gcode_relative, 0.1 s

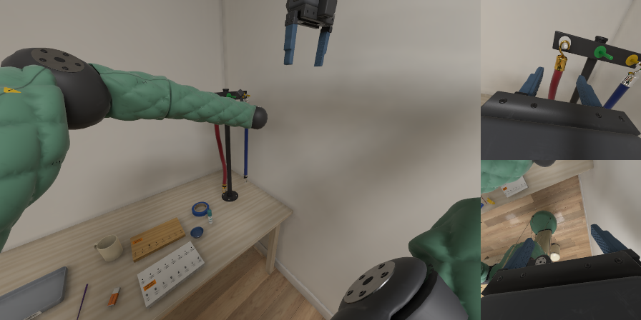R 444 -463 828, 0 0 -100, 0 -100 0, 110. L 830 -437 653, 99 10 1, 10 -100 0, 65. Camera 136 -60 789, 74 -49 -45, -56 -83 0

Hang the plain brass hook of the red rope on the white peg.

T2 G91 G1 X-11.0 Y-1.2 Z0.1
